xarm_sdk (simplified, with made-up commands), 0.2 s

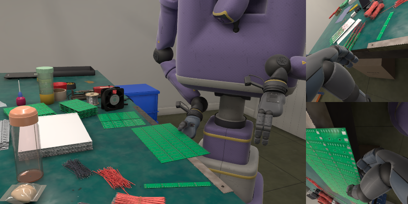R 215 -151 751, 98 -3 18, 18 -1 -98, 17, tips 17 23 106, 26 55 107, 7 55 107. L 334 122 853, 0 0 -100, -100 0 0, 83, tips 17 11 104, 26 -92 107, 7 -92 107. Camera 1093 103 1135, -89 -37 -28, -39 92 3
right.set_servo_cartesian([215.3, -151.3, 751.0, -79.6, 0.0, -91.7])
right.set_gripper_position(176)
right.move_thumb(17.0, 22.7, 105.6)
right.move_index(26.3, 55.4, 106.6)
right.move_middle(7.2, 55.4, 106.6)
left.set_servo_cartesian([333.8, 121.7, 853.3, 179.9, 0.1, -90.0])
left.set_gripper_position(850)
left.move_thumb(16.8, 10.8, 104.2)
left.move_index(26.3, -91.8, 106.6)
left.move_middle(7.2, -91.8, 106.6)

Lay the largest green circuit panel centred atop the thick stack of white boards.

right.set_servo_cartesian([227.5, -150.9, 751.0, -79.6, 0.0, -91.6])
right.set_gripper_position(93)
right.move_thumb(17.0, 26.7, 105.6)
right.move_index(26.3, 50.4, 106.6)
right.move_middle(7.2, 50.4, 106.6)
left.set_servo_cartesian([333.6, 121.6, 853.3, 179.9, 0.1, -90.0])
